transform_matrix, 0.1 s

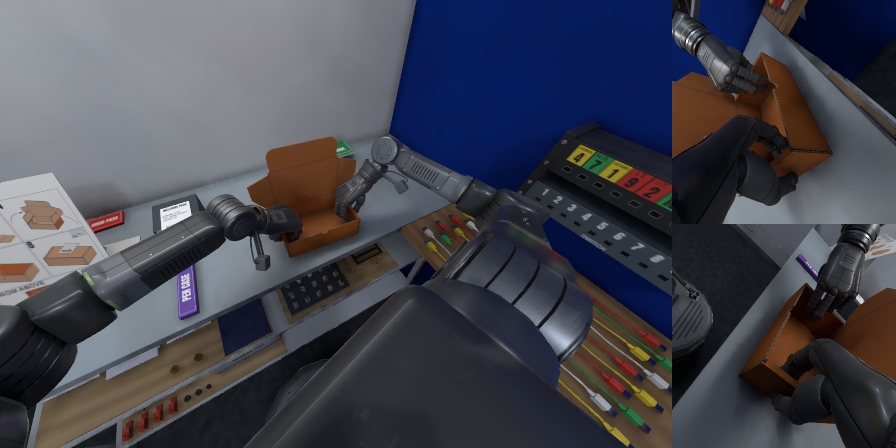R 375 -405 884, 6 -5 -100, 29 96 -3, 6, tips 14 35 124, 24 56 125, 6 55 124, -10 44 55, -22 41 51. L 435 -210 887, 35 -5 -94, 20 98 2, 19, tips 16 -31 123, 24 -66 125, 7 -66 125, -10 -43 56, -22 -42 51. Base. Head -42 49. Camera 61 -55 1402, 47 -44 -77, -67 -74 2
right matrix: -0.954 0.294 0.065 0.375 0.290 0.955 -0.053 -0.405 -0.078 -0.032 -0.996 0.884; gripper: 0.006; thumb: 0.014 0.035 0.124; index: 0.024 0.056 0.125; middle: 0.006 0.055 0.124; ring: -0.010 0.044 0.055; little: -0.022 0.041 0.051
left matrix: -0.918 0.196 0.346 0.435 0.191 0.980 -0.049 -0.210 -0.349 0.021 -0.937 0.887; gripper: 0.019; thumb: 0.016 -0.031 0.123; index: 0.024 -0.066 0.125; middle: 0.007 -0.066 0.125; ring: -0.010 -0.043 0.056; little: -0.022 -0.042 0.051
base: 0.000 0.000 0.000
head: -0.734 0.856

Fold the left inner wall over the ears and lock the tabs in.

right matrix: -0.953 0.296 0.059 0.374 0.294 0.955 -0.050 -0.406 -0.071 -0.030 -0.997 0.880; gripper: 0.000; thumb: 0.014 0.044 0.122; index: 0.023 0.054 0.124; middle: 0.006 0.052 0.122; little: -0.021 0.042 0.052
left matrix: -0.900 0.230 0.369 0.435 0.191 0.972 -0.139 -0.212 -0.391 -0.055 -0.919 0.888; gripper: 0.002; thumb: 0.019 -0.058 0.111; index: 0.022 -0.050 0.120; middle: 0.006 -0.049 0.118; ring: -0.011 -0.043 0.056; little: -0.022 -0.042 0.052
